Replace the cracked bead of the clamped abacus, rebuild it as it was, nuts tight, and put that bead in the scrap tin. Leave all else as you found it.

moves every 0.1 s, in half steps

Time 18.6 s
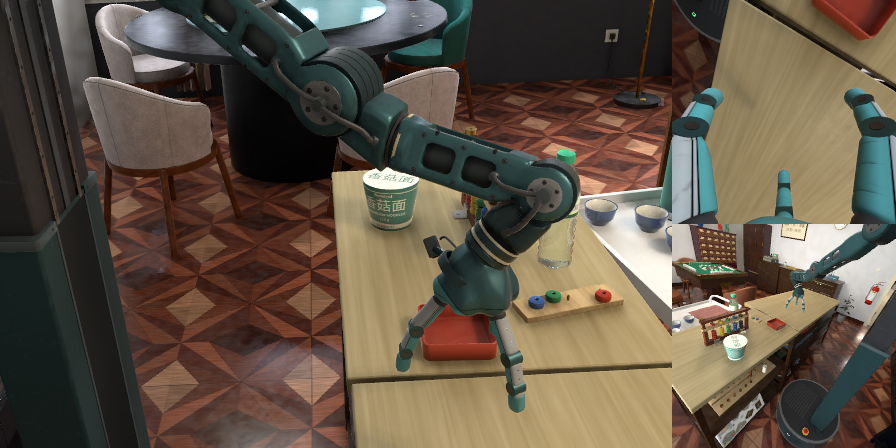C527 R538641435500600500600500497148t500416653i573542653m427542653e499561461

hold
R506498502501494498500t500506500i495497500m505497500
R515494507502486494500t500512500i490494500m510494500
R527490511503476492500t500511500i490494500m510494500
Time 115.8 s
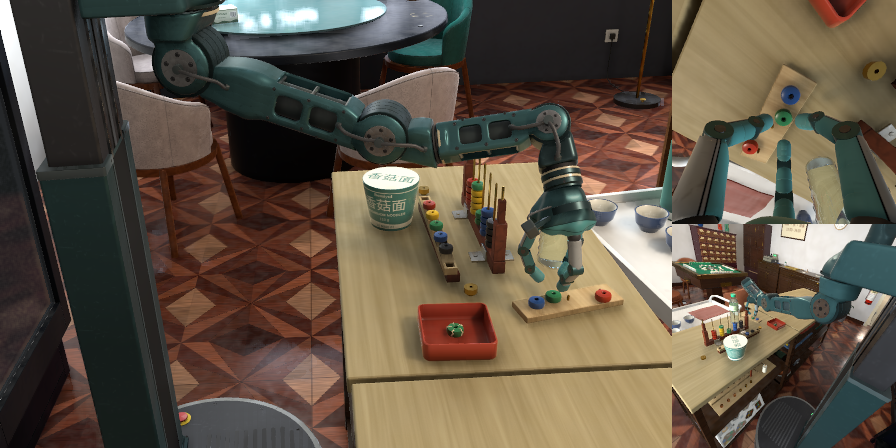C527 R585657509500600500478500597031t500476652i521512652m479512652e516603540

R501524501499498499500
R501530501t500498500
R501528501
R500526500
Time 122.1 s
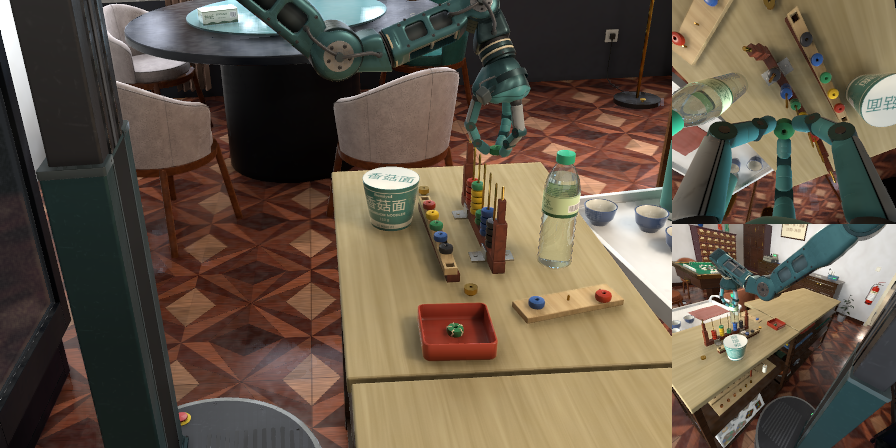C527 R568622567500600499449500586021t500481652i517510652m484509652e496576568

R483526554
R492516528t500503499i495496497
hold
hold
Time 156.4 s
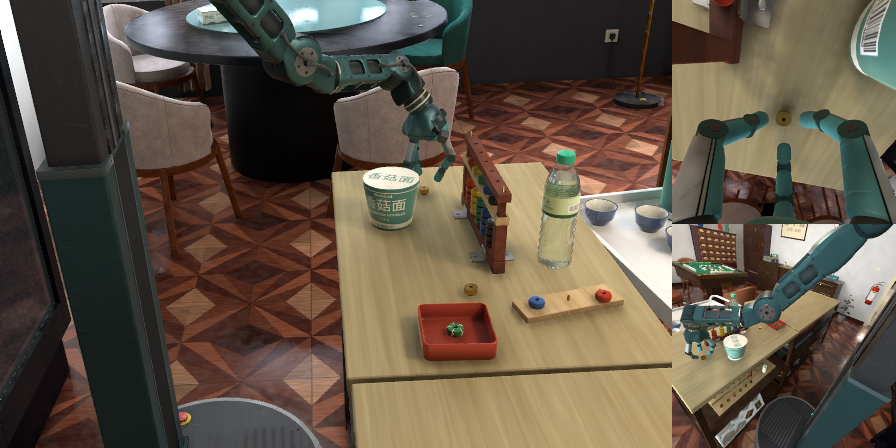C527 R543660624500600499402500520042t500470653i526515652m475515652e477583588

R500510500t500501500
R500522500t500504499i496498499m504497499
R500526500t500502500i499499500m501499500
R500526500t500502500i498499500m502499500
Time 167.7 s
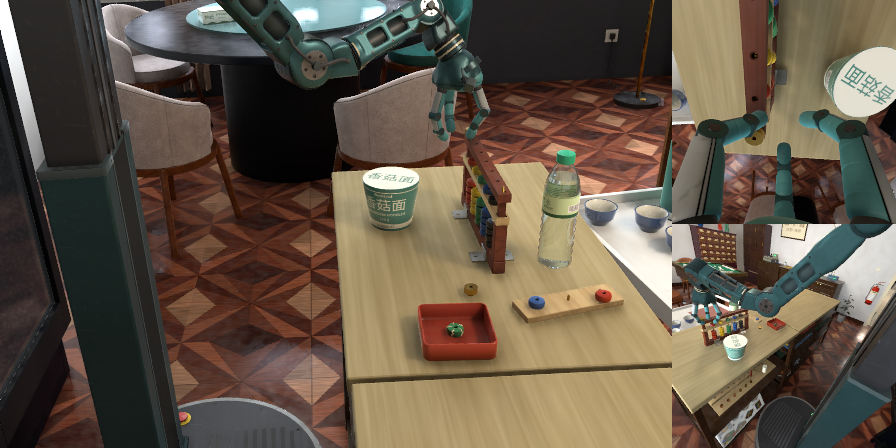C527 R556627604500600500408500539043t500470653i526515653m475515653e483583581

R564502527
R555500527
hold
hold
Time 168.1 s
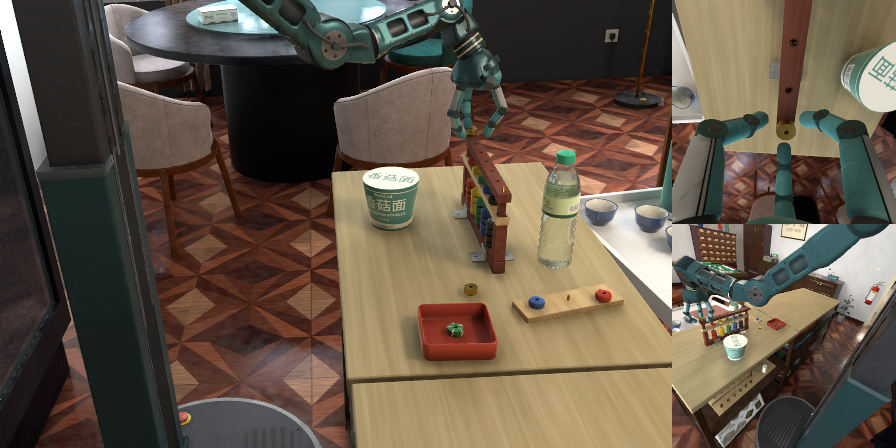C527 R566628609499600500408500539042t500470652i526515653m475515653e491575584

hold
hold
hold
R504502501
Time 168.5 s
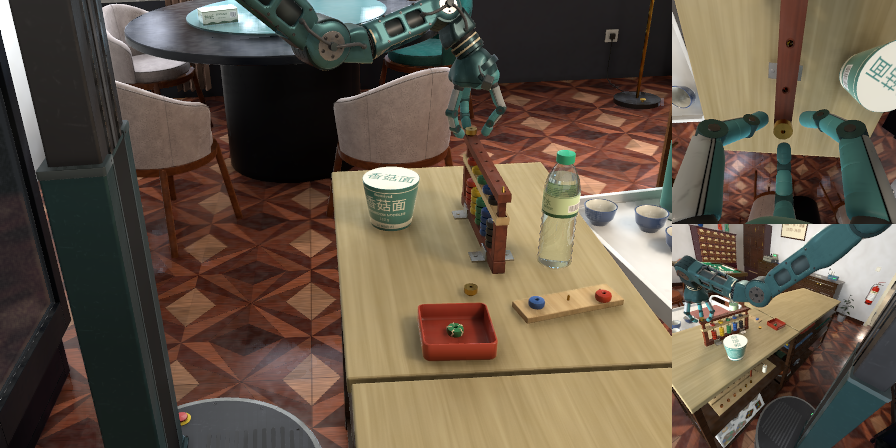C527 R565628608500600500408500539042t500470652i526515653m475515653e491575584

hold
hold
hold
R489500528500488500500
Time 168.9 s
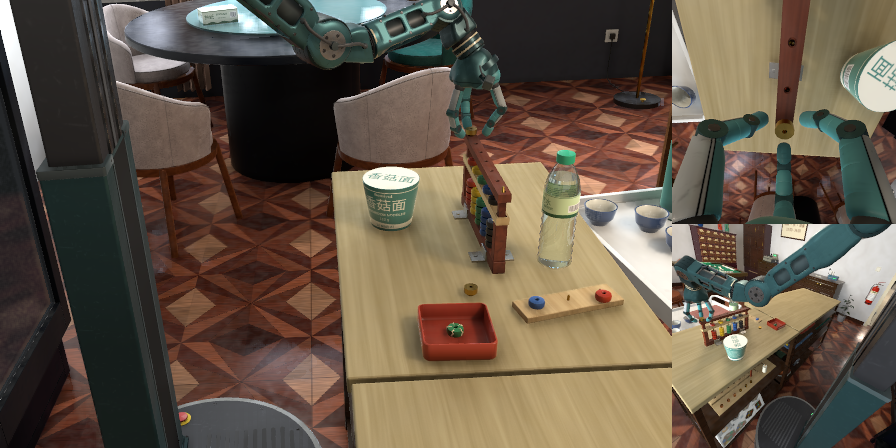C527 R565627609500600500408500538042t500470652i526515653m475515653e491575584

R480502554500476500500
R472502537500470500500
R473500499500472500500
R487498473500472500500
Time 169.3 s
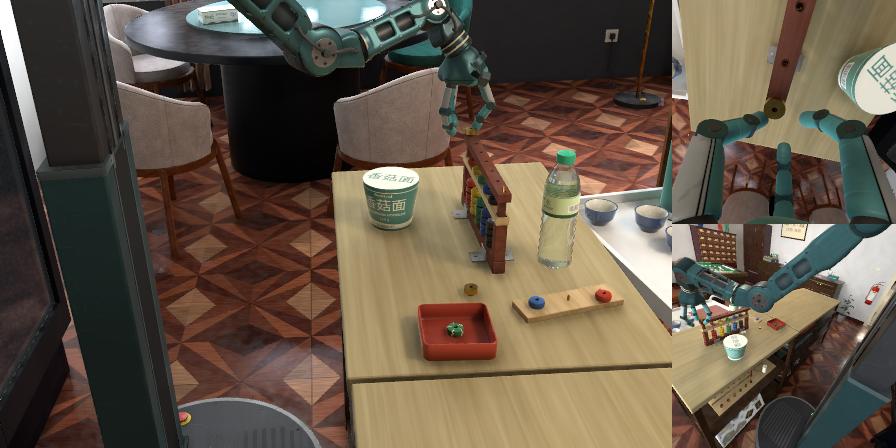C527 R560628614500600500402500519042t500470652i526515653m475515653e487578585

R506498466500472500500
R507500462500480500500
R497502460
R482502468500498500500t500503499
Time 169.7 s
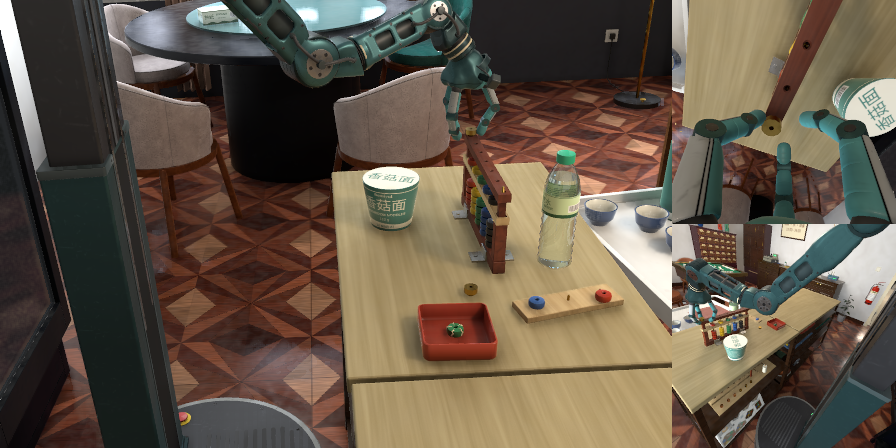C527 R561628607501600500400501507045t500467653i526515653m475515653e485582580

R474500475t500505499
R482500473t500506499
R497500475t500506499
R530500507
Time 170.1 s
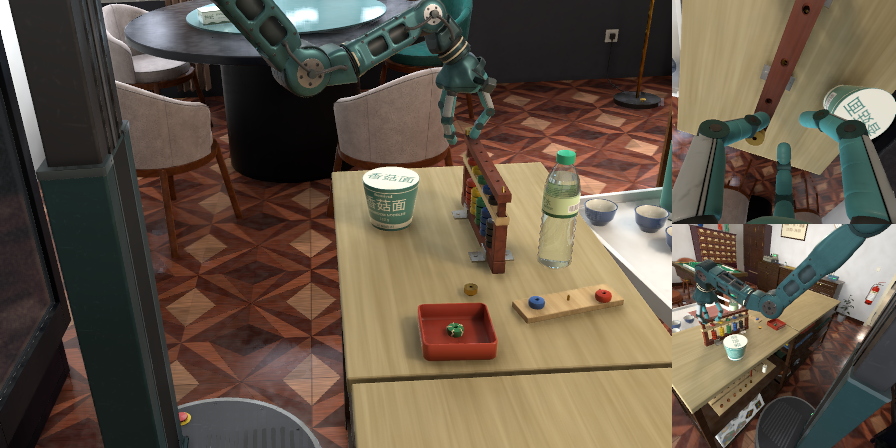C527 R558628602501600500400501507041t500472652i526515653m475515653e482585576

R550500547t500499500
R527500569
R486500565
R468500533500500500500
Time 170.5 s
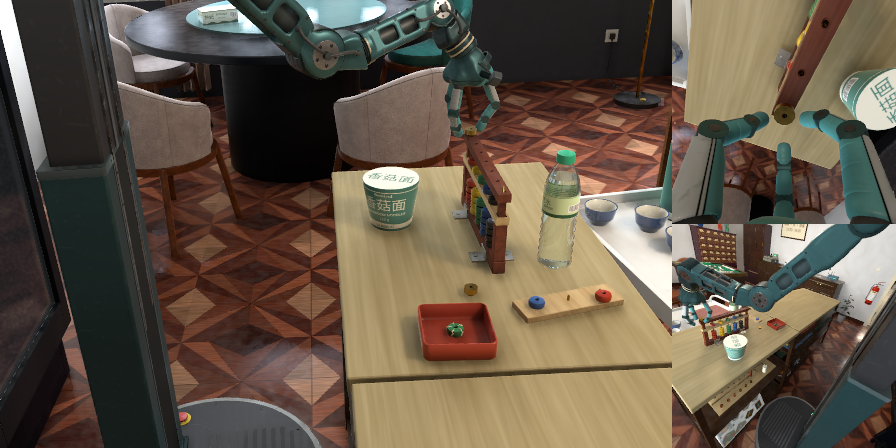C527 R562628615500600500400500506042t500471652i526515653m475515653e487579583

R473498496
R494498475
R513500470
R513502465
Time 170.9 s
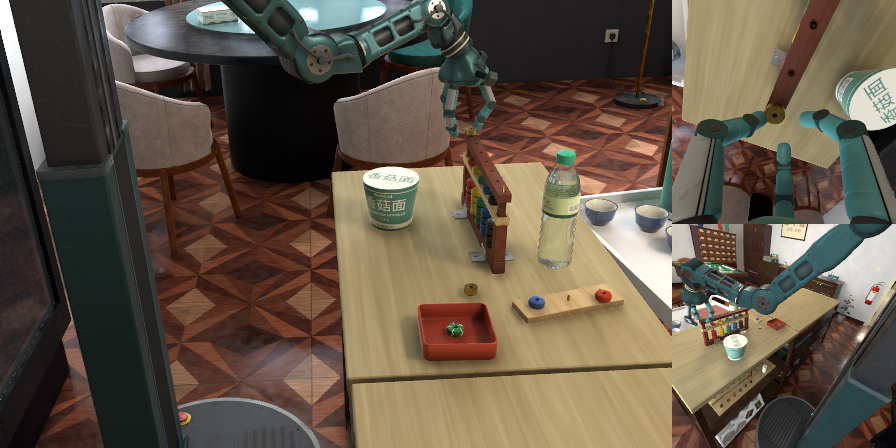C527 R561627611500600500400500506043t500469653i526515653m475515653e485581582

R500502460
R482500465
R473498473t500504499
R477500472
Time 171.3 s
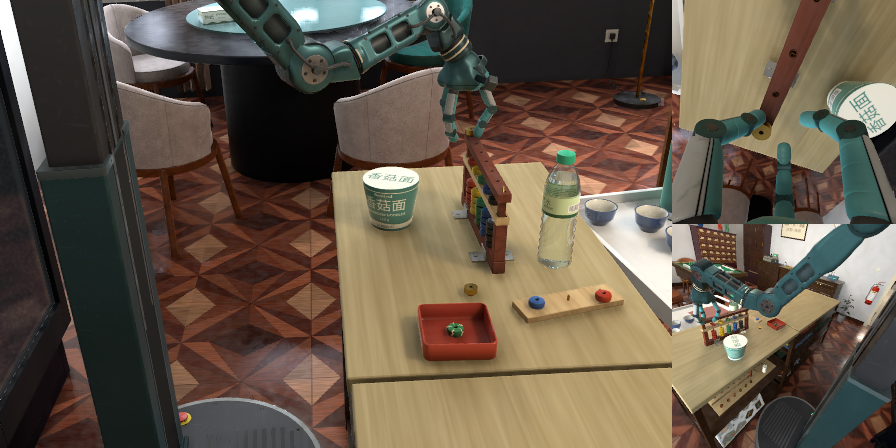C527 R558627604500600500400500507044t500468653i526515653m475515653e483584578

R497502475t500506499
R530502507
R551500548t500499500
R527500569
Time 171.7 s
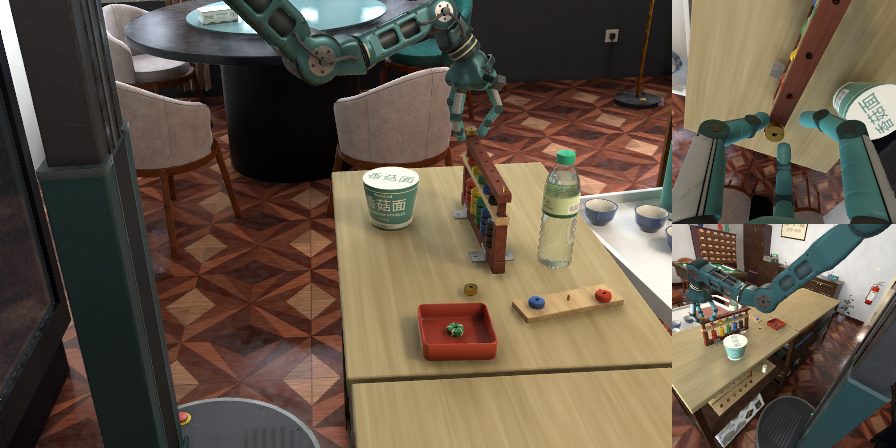C527 R564628608500600500400500507042t500471652i526515653m475515653e487580579

R487500564
R466500531
R473496496
R494498475
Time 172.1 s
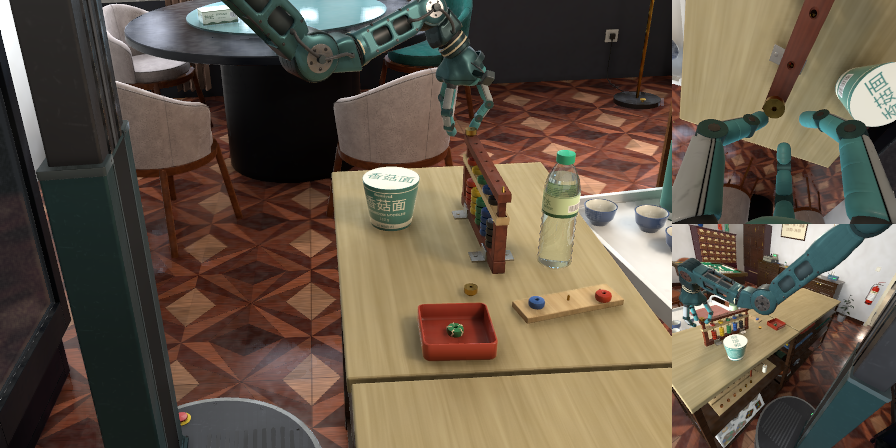C527 R559627613500600500400500507043t500470652i526515653m475515653e485580583

R513500470
R511502466
R499504462
R482502465t500503500
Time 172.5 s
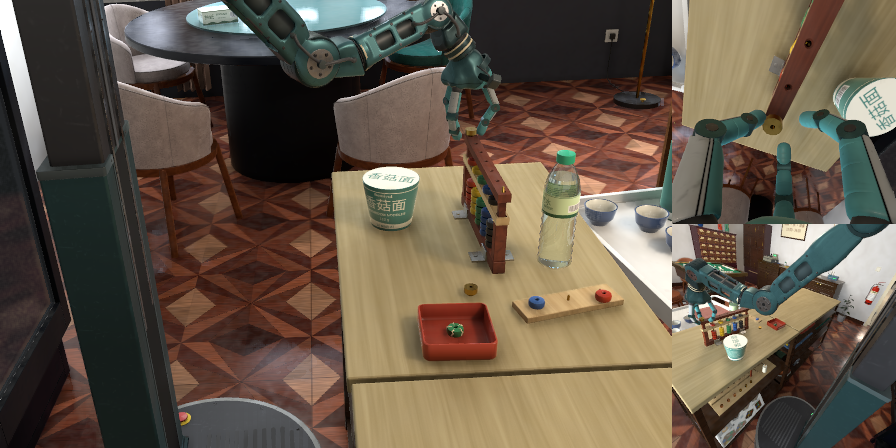C527 R561628608500600500400500506045t500466653i526515653m475515653e485582580

R474500472
R479500470t500506499
R497500475t500507498
R530500507t500503499
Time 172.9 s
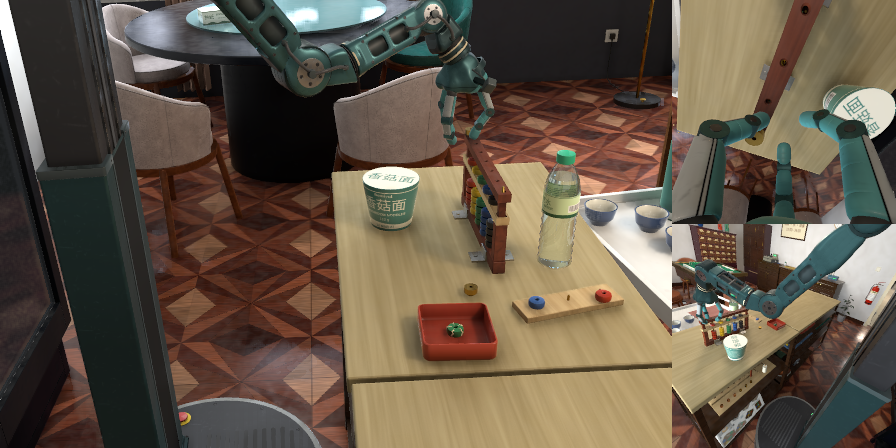C527 R558628602500600500400500507041t500472652i526515653m475515653e482585576

R551500548t500499500
R527500569
R487500564t500498500
R466500531
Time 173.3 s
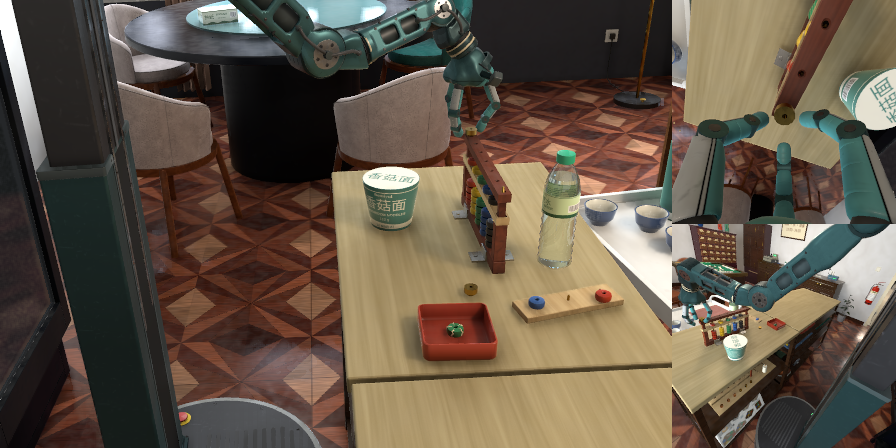C527 R562628615500600500400500507042t500470652i526515653m475515653e487578583

R472498497
R493498476
R513500470
R513502465
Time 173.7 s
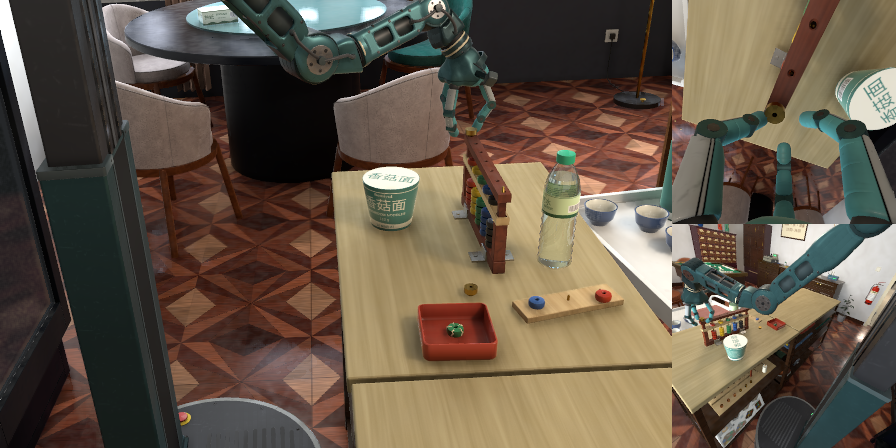C527 R561627612500600501400500506043t500469652i526515653m475515653e485581582

R500502460t500501500
R483502463
R473500470t500504499
R479500470t500506499
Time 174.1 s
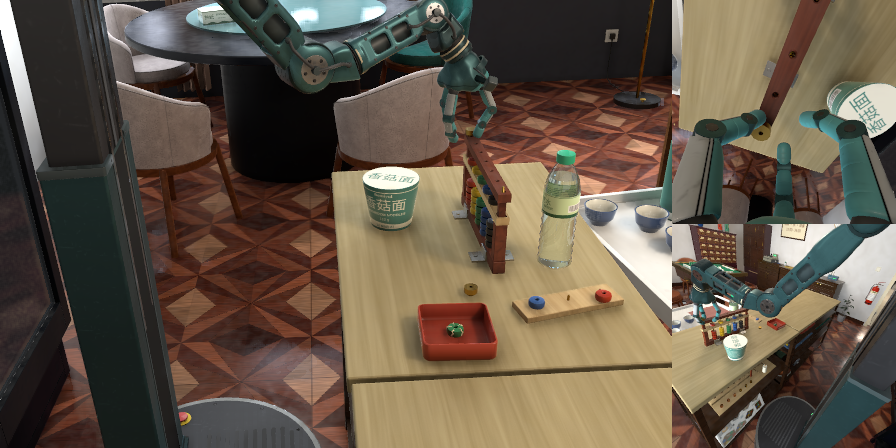C527 R558628604500600500400500507044t500468653i526515653m475515653e483584578

R497500475t500506499
R531502508t500502500
R552502544500494500500t500499500
R543500542500468500500
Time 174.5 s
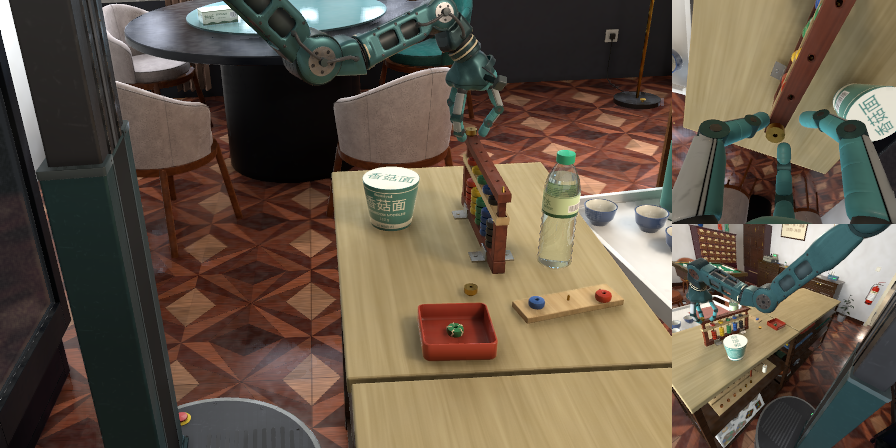C527 R564628608500600500400500503042t500471652i526515653m475515653e487580579

R516502518500446500500
R501500501501458499500
R497498497501482499500
hold
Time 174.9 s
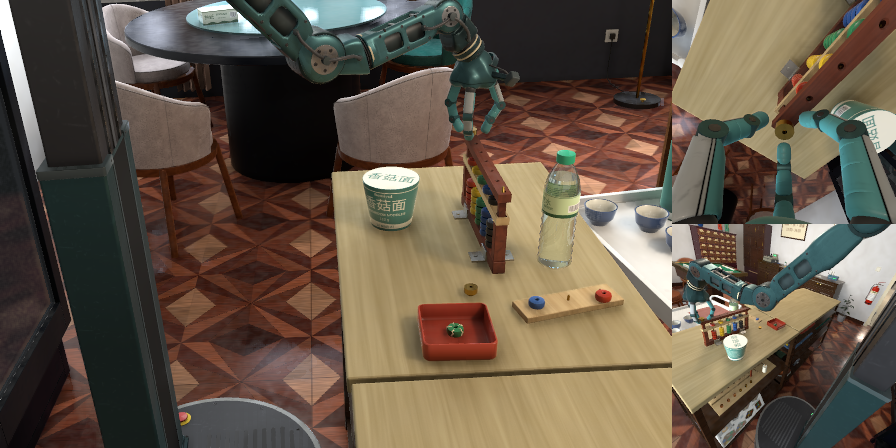C527 R565628609500600500402500479042t500471652i526515653m475515653e488580578

hold
Rt500503500i497498500m503498500
Rt500508500i492496500m508496500
Rt500512500i489494500m511494500
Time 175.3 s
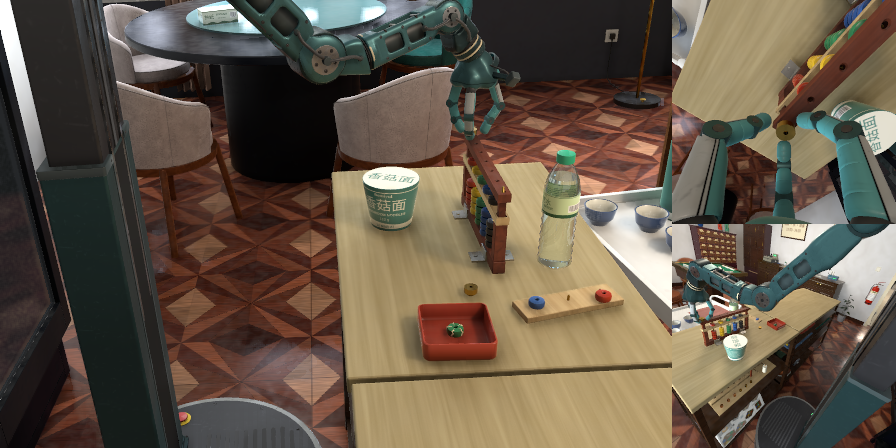C527 R565628609500600500402500479031t500476653i521512653m479512653e488580578

Rt500512500i489494500m510494500
Rt500507497i491495496m509495496
Rt500513492i482489488m519489488
R500502500500506500500t500521487i472484479m528484479
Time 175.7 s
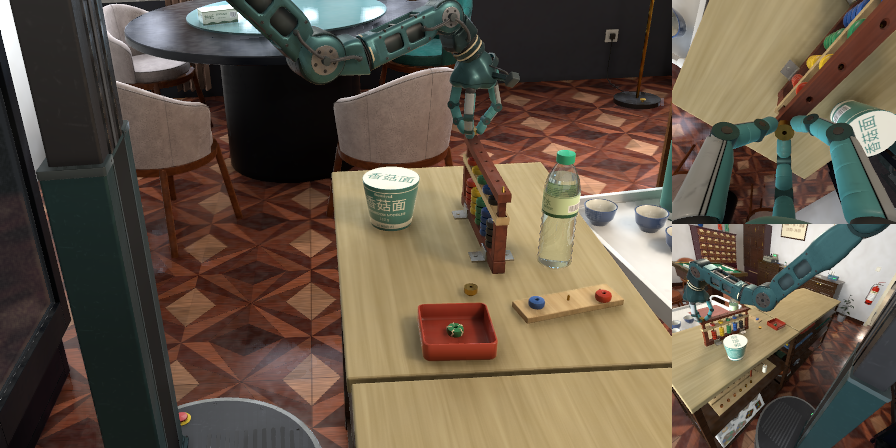C527 R565628609500600500402500479018t500483651i515509652m485509652e488580578

R500500500500530500500t500522487i471483478m529483478
R500498500500558500500i472484479
R500498500500574500500
R500498500499578499500
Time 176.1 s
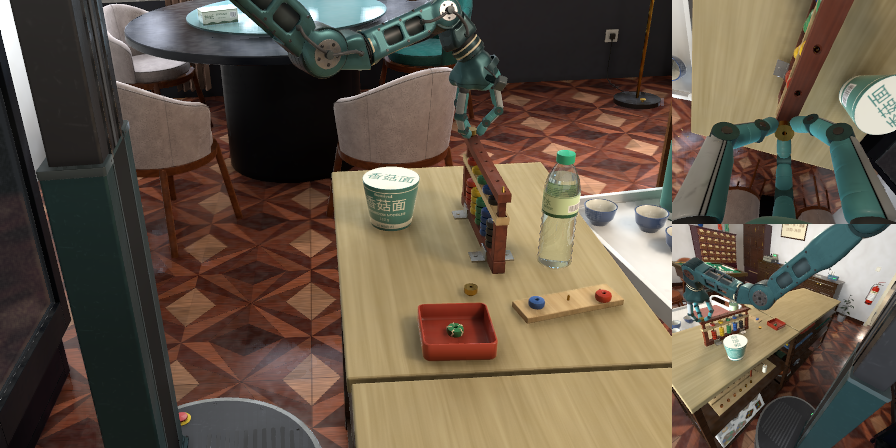C527 R565628608500600500402500520017t500484651i515509651m485508652e489578581

R500498500499580499500
R500498500500580500500
R500498500500580500500
R499498501500574500500
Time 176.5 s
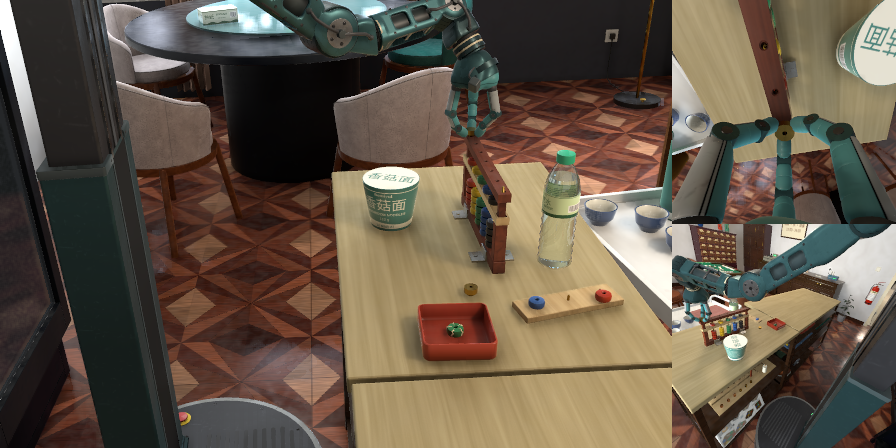C527 R565628608500600500428500569017t500484651i515509651m486508651e494570587

R500496500500556500500
R501498501500538500500
R501498501500528500500
R501498501500524500500
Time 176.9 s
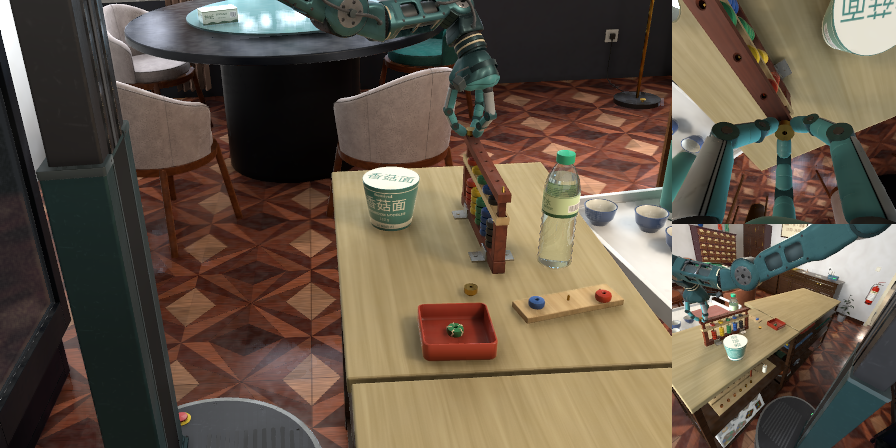C527 R565628608500600500448500586017t500484651i515509651m486508651e499562591

R501498501500524500500
R501498501500524500500
R500498500500522500500
hold
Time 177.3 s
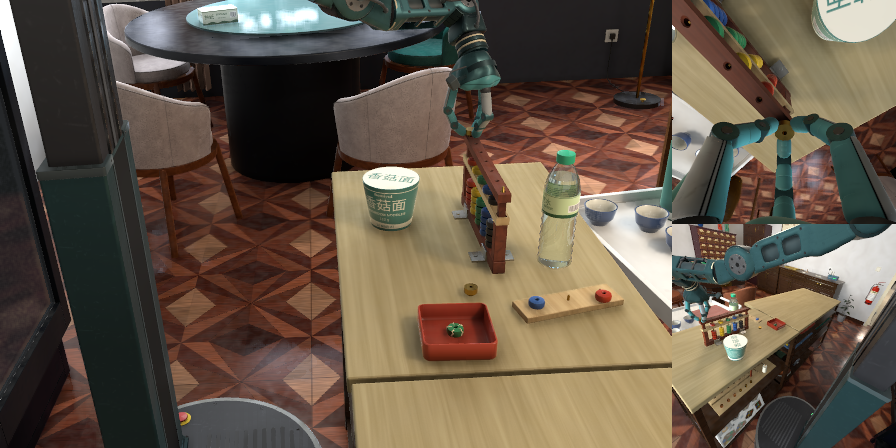C527 R565628608500600500461500592017t500484651i515509651m486508651e502556593

hold
R500500500500498500500
hold
hold
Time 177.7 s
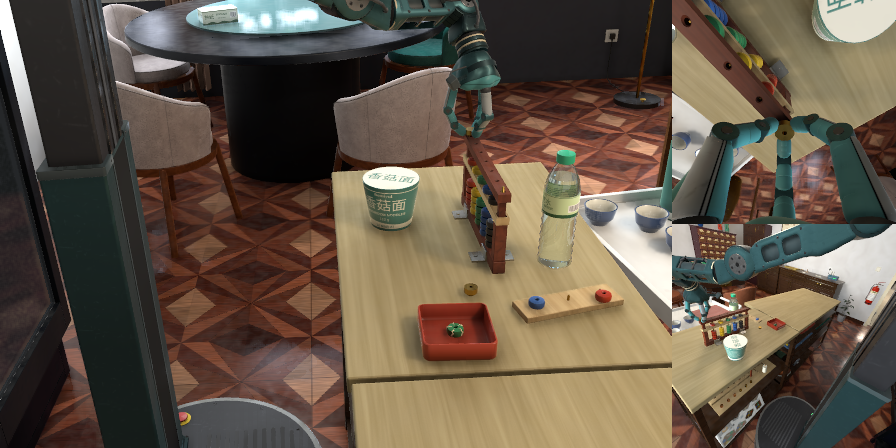C527 R565628608500600499459500591017t500484651i515509651m486508651e503556593

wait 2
Rt500511495i485491492m515491492
Rt500500501i499500500m501500500
Rt500499500i501500500m499500500
Rt500499499i501500499m499501499
Rt500499499i501500499m499501499
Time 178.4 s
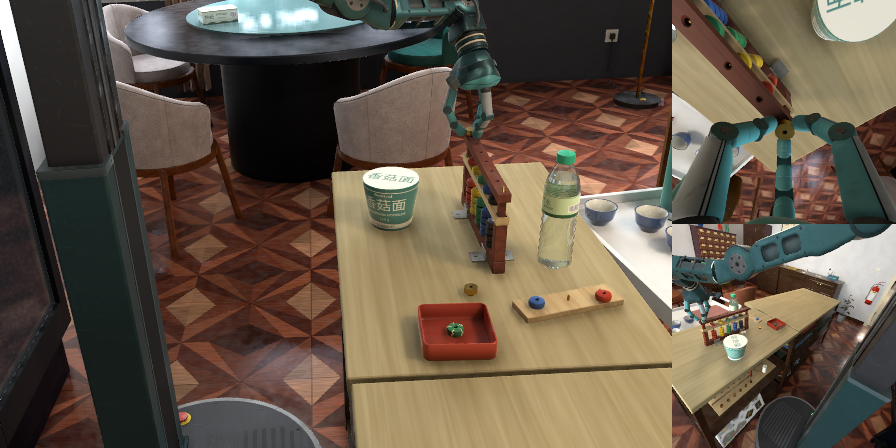C527 R565628608500600500460500592021t500481651i517510652m484509652e503556593

Rt500498500i501501500m498501500
Rt500494500i504503500m494503500
Rt500494501i505503501m494503501
hold
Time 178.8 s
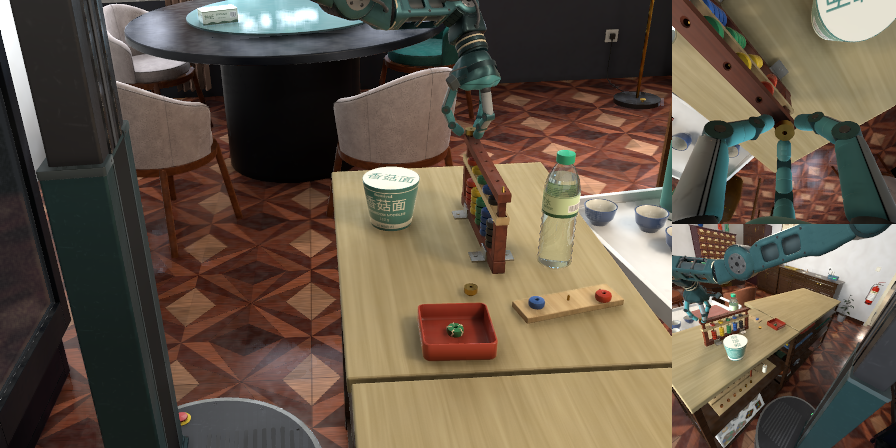C527 R565628608500600500460500592031t500476651i521512652m479512652e503555593

Rt500498501
R500488500
R500468500
R497460483500498500500t500499500
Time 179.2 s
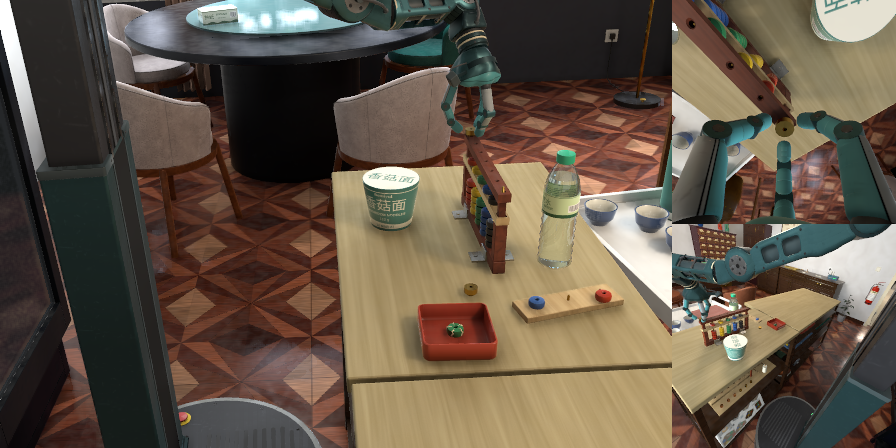C527 R565625609500600500460500592035t500474652i523513652m478513652e502557593

R493468453500494500500
R486484421500492500500
R484494400500490500500
R483502390500488500500
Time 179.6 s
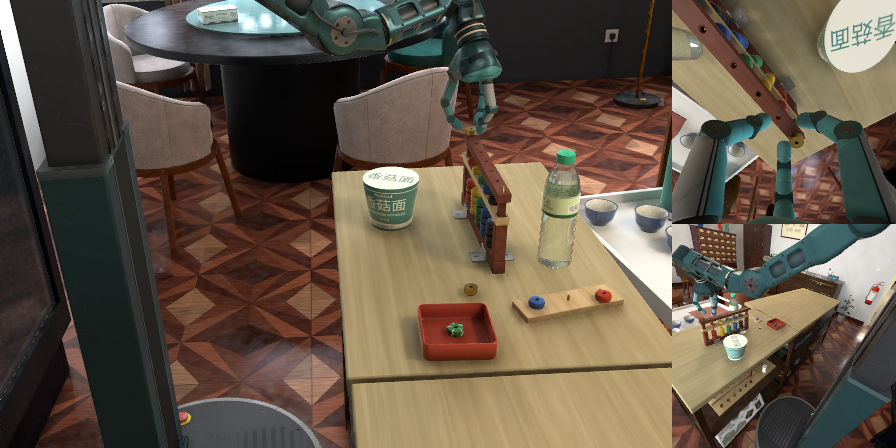C527 R563621595500600500456500590036t500474652i523513652m478513652e496571583

R483510387500488500500
R483514390499490501500
R483518390499488501500
R484520391500486500500
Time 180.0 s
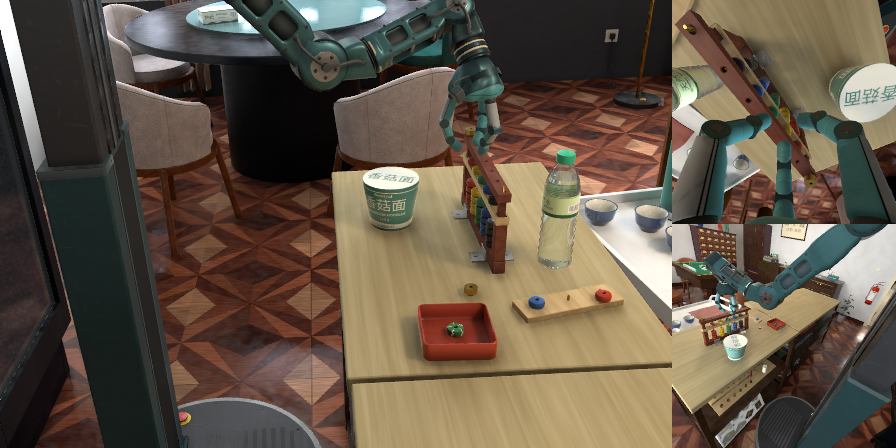C527 R560623572500600500448500586036t500474652i523513652m478513652e489582570

R483524390500486500500
R484524391500488500500
R483524393500488500500
R484528394499488499500
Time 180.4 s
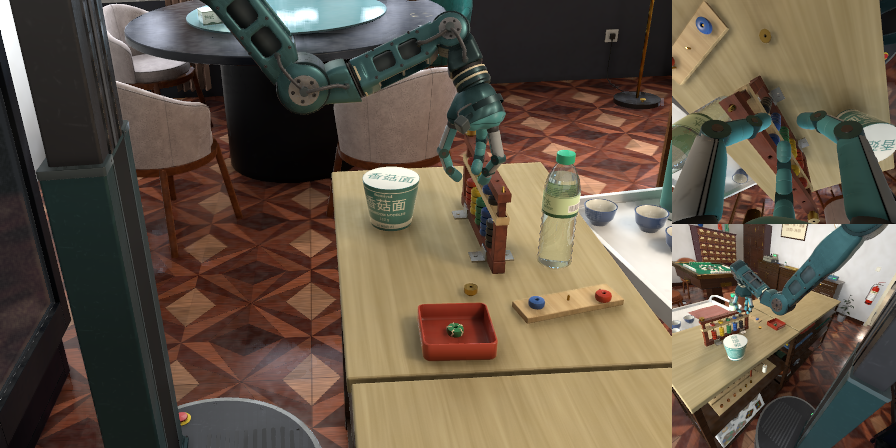C527 R556628549499600500440499580036t500474652i523513652m478513652e482588559

R484536397499486499500
R486552404500484500500
R486568415500486500500
R489582432499488499500
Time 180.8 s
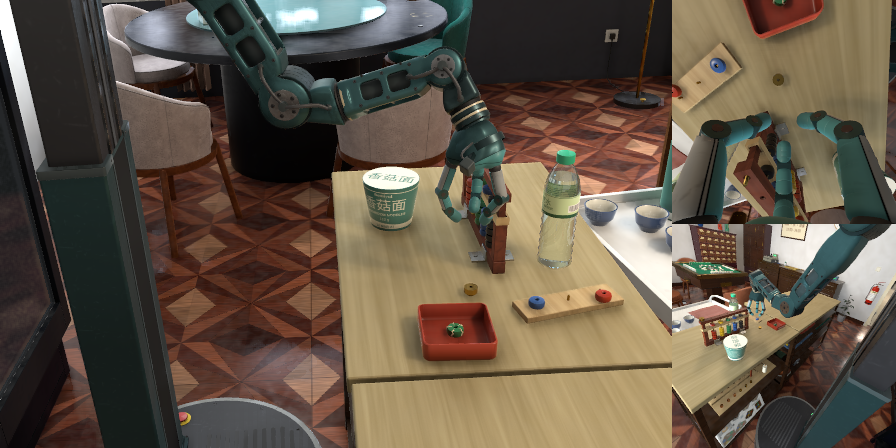C527 R553639528499600500432499574036t500474652i523513652m478513652e477591550

R493594451499488499500
R494592469500488500500
R497576486500492500500
R499548496499496499500
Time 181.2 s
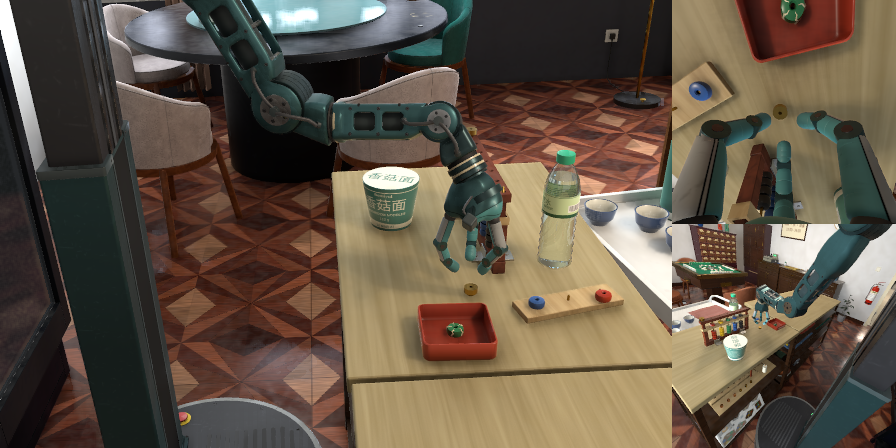C527 R551657521499600501427499568036t500474652i523513652m478513652e475591547

R500522500
hold
hold
hold
hold
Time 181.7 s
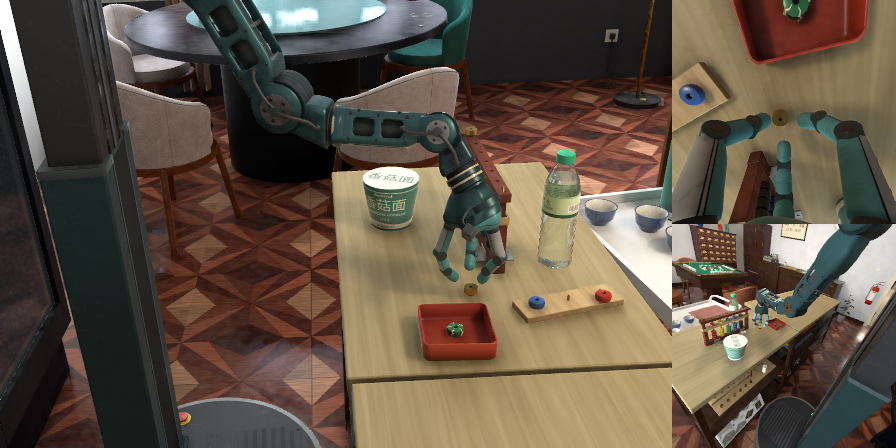C527 R551660521500600500426500568036t500474652i523513652m478513652e475591547

hold
hold
R500498500
hold
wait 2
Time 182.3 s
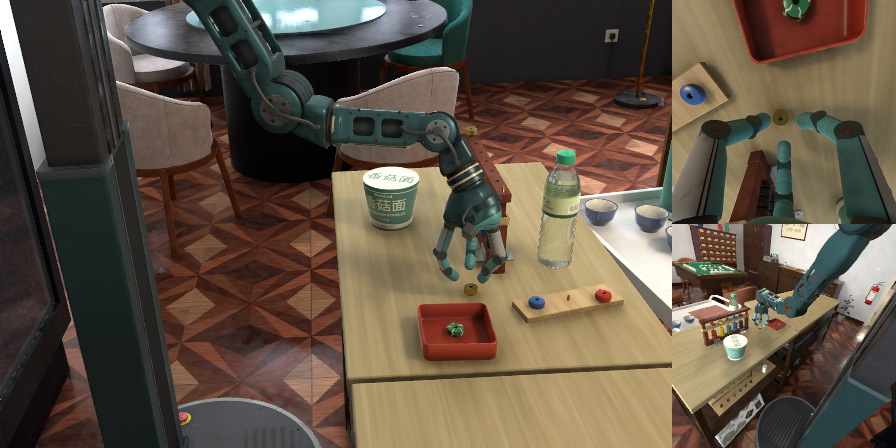C527 R552660521500600500426500568036t500474652i523513652m478513652e475591547

R503512500500498500500
R506522500
R506528500
R503526500
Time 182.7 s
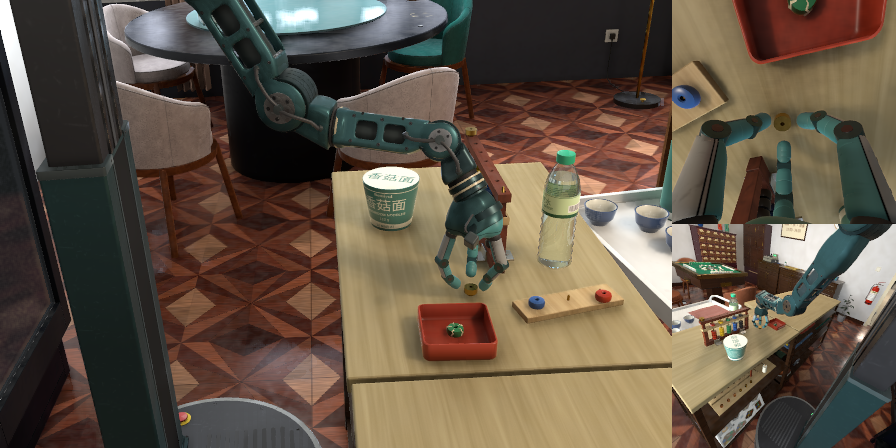C527 R552664521499600500426500567036t500474652i523513652m478513652e477590547

R501524501
R500520500
R499514501
hold
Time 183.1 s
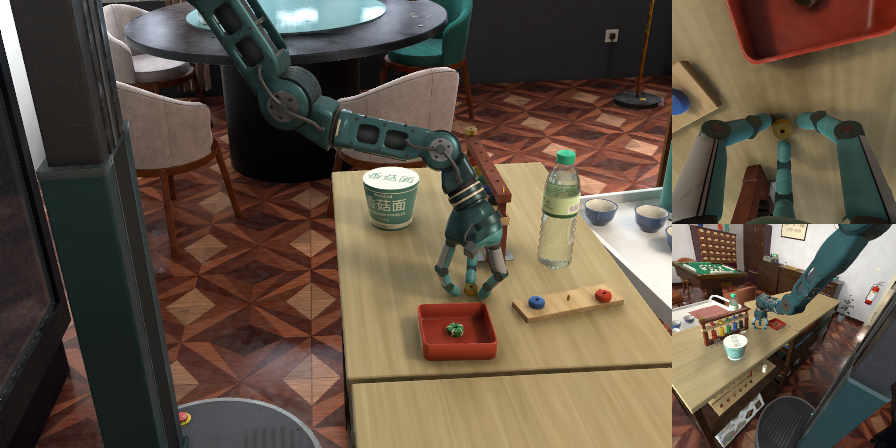C527 R552668521500600500426500567036t500474652i523513652m478513652e478590546

hold
hold
Rt500505500i495497500m504498500
Rt500510500i490494500m509495500
Rt500502500i497498499m503498499
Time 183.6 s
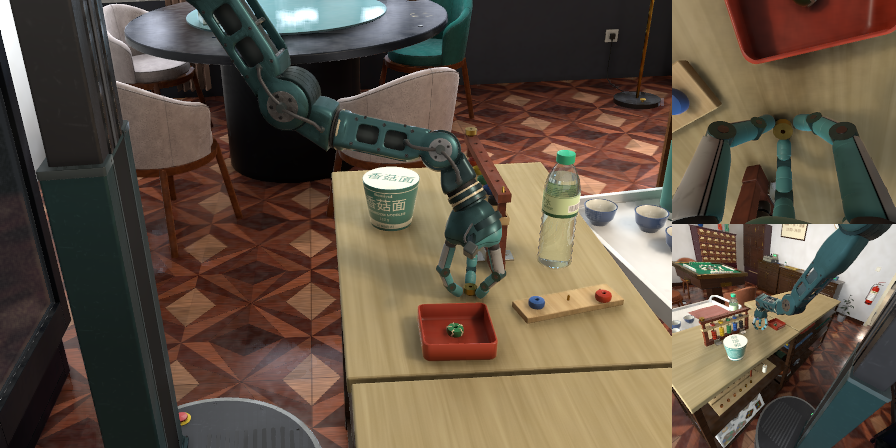C527 R552668521500600500426500567023t500480652i517510653m483510652e478590546

Rt500505498i493496497m507496497
Rt500505498i494496497m506496497
hold
Rm505497499
